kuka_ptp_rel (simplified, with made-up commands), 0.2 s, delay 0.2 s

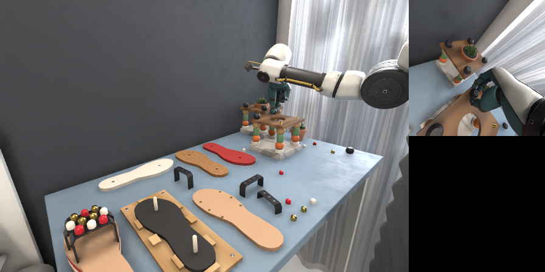R joints 26 16 76 -21 -92 74, 497 -450 148, 1 1 -100, 14 -99 -1, 19, tips 15 30 124, 24 63 126, 6 63 125, -10 42 56, -22 42 51. Torso joints 439. Base. Camera 234 409 346, 55 -77 -33, -82 -57 -4

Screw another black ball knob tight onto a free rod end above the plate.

PTP_REL {A1 6.06, A2 -0.33, A3 -10.23, A4 0.99, A5 -3.96, A6 13.37}
GRIP(4.0)
SET_thumb({thumb_x -0.1, thumb_y 3.6, thumb_z -0.4})
SET_index({index_x -0.4, index_y -1.1, index_z -0.2})
SET_middle({middle_x 0.0, middle_y -1.1, middle_z -0.2})
